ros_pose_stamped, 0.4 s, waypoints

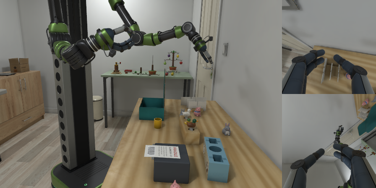R 645 -197 446, 30 95 7, -57 24 -79, 22, tips 0 -20 145, 12 19 147, -12 19 147. L 739 429 326, 34 53 -78, 66 -72 -20, 22, tips 0 20 146, 12 -19 146, -12 -19 146. Base. Camera 1219 -827 423, -62 75 -24, 77 64 1
right_pose: {position: {x: 0.6447, y: -0.1967, z: 0.4459}, orientation: {x: -0.603, y: 0.319, z: 0.130, w: 0.720}}
right_gripper: {position: 0.0219}
right_thumb: {thumb_x: 0.0000, thumb_y: -0.0200, thumb_z: 0.1453}
right_index: {index_x: 0.0115, index_y: 0.0190, index_z: 0.1468}
right_middle: {middle_x: -0.0115, middle_y: 0.0190, middle_z: 0.1468}
left_pose: {position: {x: 0.7390, y: 0.4291, z: 0.3259}, orientation: {x: -0.890, y: -0.311, z: -0.264, w: 0.205}}
left_gripper: {position: 0.0221}
left_thumb: {thumb_x: 0.0000, thumb_y: 0.0202, thumb_z: 0.1457}
left_index: {index_x: 0.0115, index_y: -0.0189, index_z: 0.1464}
left_middle: {middle_x: -0.0115, middle_y: -0.0189, middle_z: 0.1464}
base: {forward: 0.0000, left: 0.0000, turn_left: 0.000}

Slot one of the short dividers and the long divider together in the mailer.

right_pose: {position: {x: 0.6445, y: -0.1973, z: 0.4460}, orientation: {x: -0.603, y: 0.319, z: 0.130, w: 0.720}}
right_gripper: {position: 0.0220}
right_thumb: {thumb_x: 0.0000, thumb_y: -0.0201, thumb_z: 0.1453}
right_index: {index_x: 0.0115, index_y: 0.0187, index_z: 0.1470}
right_middle: {middle_x: -0.0115, middle_y: 0.0187, middle_z: 0.1470}
left_pose: {position: {x: 0.7388, y: 0.4288, z: 0.3263}, orientation: {x: -0.889, y: -0.311, z: -0.265, w: 0.205}}
left_gripper: {position: 0.0223}
left_thumb: {thumb_x: 0.0000, thumb_y: 0.0199, thumb_z: 0.1459}
left_index: {index_x: 0.0115, index_y: -0.0186, index_z: 0.1468}
left_middle: {middle_x: -0.0115, middle_y: -0.0186, middle_z: 0.1468}
base: {forward: -0.0079, left: 0.0500, turn_left: -0.048}
